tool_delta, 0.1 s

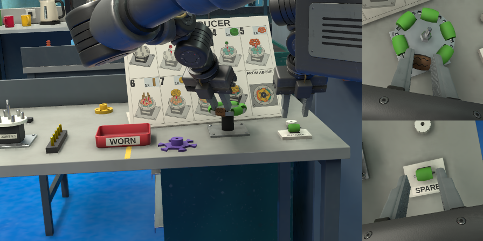R 251 324 1255, -2 88 47, 100 0 4, 37. L 82 307 1287, 30 77 57, 89 0 -46, 24. Base. Camera 1236, -1 26 97, 100 4 0

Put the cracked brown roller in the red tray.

R500500500 L502500498500500500495 B500500500
